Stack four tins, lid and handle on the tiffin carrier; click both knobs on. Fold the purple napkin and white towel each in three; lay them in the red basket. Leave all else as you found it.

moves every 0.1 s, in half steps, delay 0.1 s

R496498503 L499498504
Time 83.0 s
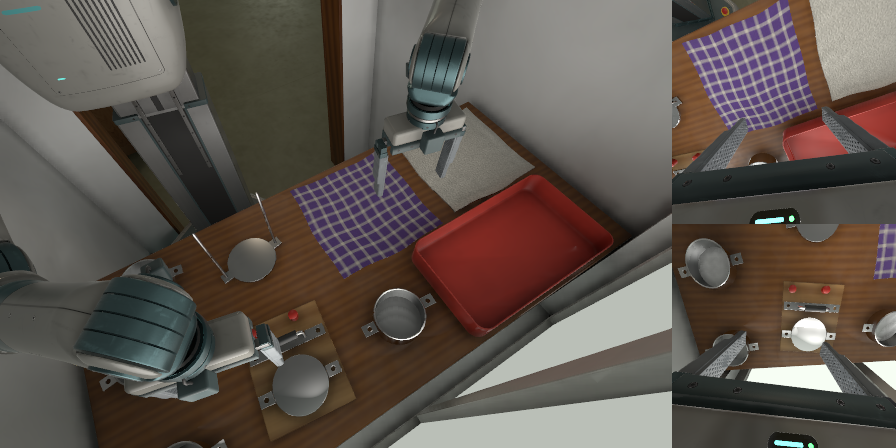C558 R454637273500600500595500530128e379600296 L532642364500600500595500531128e552563446

hold
L496498503
R498498500 L492500501498498502500
L486500498499496504500
L481502497497494507500
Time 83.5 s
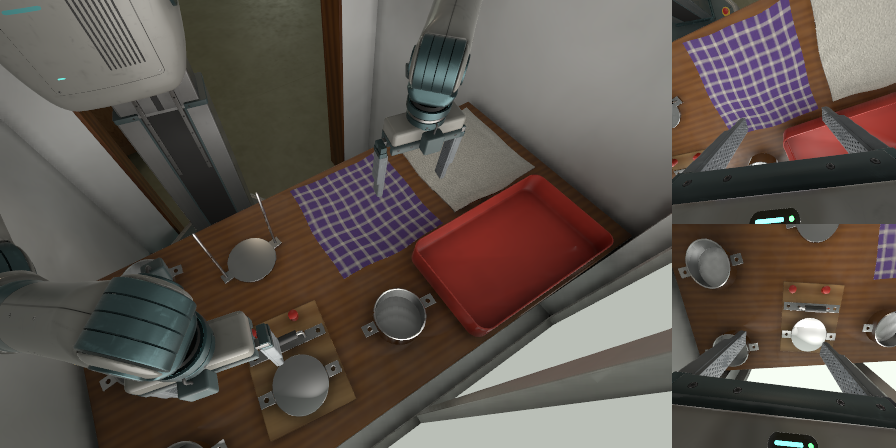C558 R454637273500600500595500530128e379600296 L531643364499600500595501531128e552564446

L475504494497494509500e498528498
L470506493495492509500e497524496
L464508488496490511500e497536494
L457508483494490513500e495548493
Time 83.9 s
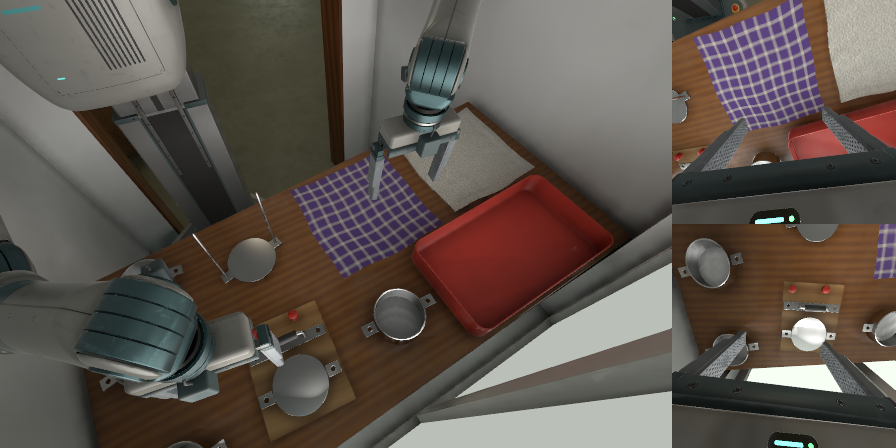C558 R454637273500600500595500530128e379600296 L527644362494600498593506535128e552568446

L450508478494490515500e494554491
L443508475495490517500e494558485
L435506470495488521500e495556481
L428504465496488523500e494560475
